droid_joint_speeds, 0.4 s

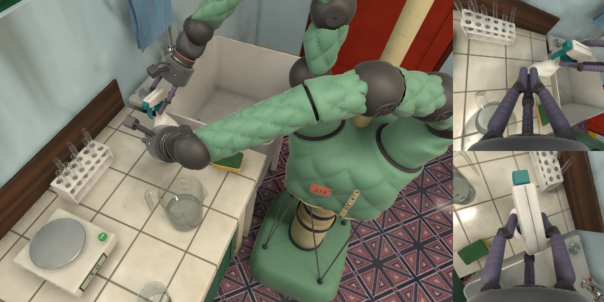R joints 72 -23 17 129 63 19 32, 232 -567 224, 50 -34 -80, 15 -87 46, 42. L joints -50 67 4 58 50 49 145, 370 -510 247, -33 -75 -57, -68 -24 70, 6. Torso joints 250. Camera 776 -122 865, -57 -24 -78, -40 92 1

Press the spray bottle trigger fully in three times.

[0.00, 0.50, -0.25, -0.42, -0.41, -0.04, 0.60, 0.68, 0.00, 0.01, 0.00, -0.01, -0.01, 0.01, 0.01, 0.22, 0.000]
